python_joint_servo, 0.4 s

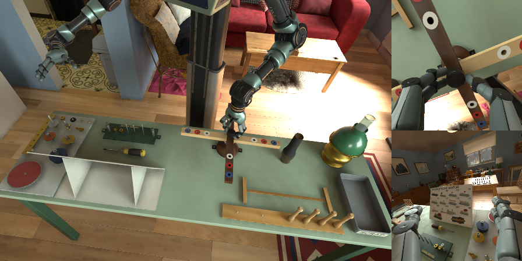R joints -4 41 63 139 -71 -13, 487 -375 318, 60 79 -7, 78 -61 -17, 126, tips 0 -75 146, 12 74 147, -12 74 147. L joints -41 27 116 21 -73 101, 198 332 133, 0 0 -100, -2 -100 0, 33, tips 0 25 145, 12 -25 146, -12 -24 146. Torso joints 931. Base. Camera 858 525 916, -56 -32 -76, -55 84 5
right.servo_j([-0.062, 0.722, 1.106, 2.433, -1.248, -0.230])
right.gripper.move(0.126)
right.move_thumb(0.000, -0.075, 0.146)
right.move_index(0.012, 0.074, 0.147)
right.move_middle(-0.012, 0.074, 0.147)
left.servo_j([-0.707, 0.474, 2.029, 0.371, -1.282, 1.762])
left.gripper.move(0.033)
left.move_thumb(0.000, 0.025, 0.145)
left.move_index(0.012, -0.025, 0.146)
left.move_middle(-0.012, -0.024, 0.146)
torso.move(0.931)
base.move(0.000, 0.000, 0.000)

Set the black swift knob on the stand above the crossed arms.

left.servo_j([-0.705, 0.471, 2.026, 0.370, -1.280, 2.704])
left.move_middle(-0.012, -0.023, 0.146)
